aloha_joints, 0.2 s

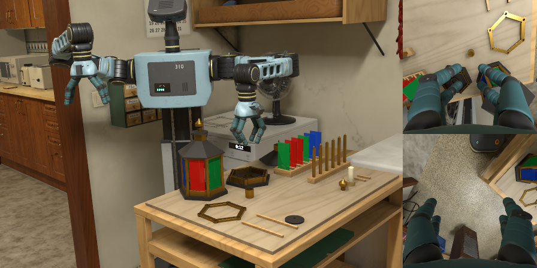R joints 116 39 -97 78 -72 104 130, 525 -218 373, 0 0 -100, 0 100 0, 112, tips 19 -66 131, 19 66 131, -19 66 131, -19 -66 131. L joints 96 61 -94 95 -87 91 -25, 500 314 216, 0 0 -100, 52 -86 0, 28, tips 19 22 131, 19 -22 131, -19 -22 131, -19 22 131. Torso joints 757. Base. Camera 2027 344 616, -96 -12 -24, -11 99 -6
[1.679, 1.060, -1.641, 1.659, -1.519, 1.587, -0.432, 0.25, 0.019, 0.022, 0.131, 0.019, -0.022, 0.131, -0.019, -0.022, 0.131, -0.019, 0.022, 0.131, 2.028, 0.681, -1.687, 1.362, -1.257, 1.811, 2.269, 1.00, 0.019, -0.066, 0.131, 0.019, 0.066, 0.131, -0.019, 0.066, 0.131, -0.019, -0.066, 0.131, 0.757, 0.000, 0.000, 0.000]

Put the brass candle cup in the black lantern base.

[1.679, 1.061, -1.641, 1.659, -1.519, 1.586, -0.433, 0.25, 0.019, 0.022, 0.131, 0.019, -0.022, 0.131, -0.019, -0.022, 0.131, -0.019, 0.022, 0.131, 2.029, 0.680, -1.687, 1.362, -1.257, 1.812, 2.269, 1.00, 0.019, -0.066, 0.131, 0.019, 0.066, 0.131, -0.019, 0.066, 0.131, -0.019, -0.066, 0.131, 0.757, 0.001, 0.001, -0.014]
